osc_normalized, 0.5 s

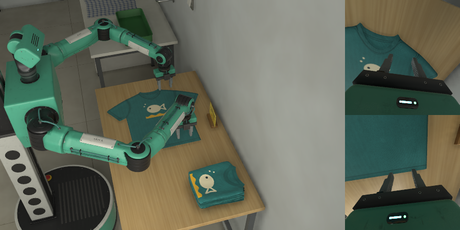R 692 -187 52, 0 0 -100, 100 0 0, 52. L 694 194 55, 0 0 -100, 100 10 0, 54. Base. Camera 319 -1431 1438, 18 70 -69, 96 -27 -3

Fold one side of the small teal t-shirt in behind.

[0.012, 0.010, -0.059, 0.000, 0.000, 0.000, 0.11, 0.020, 0.063, -0.094, -0.004, -0.011, -0.134, 0.09, 0.000, 0.000, 0.000]
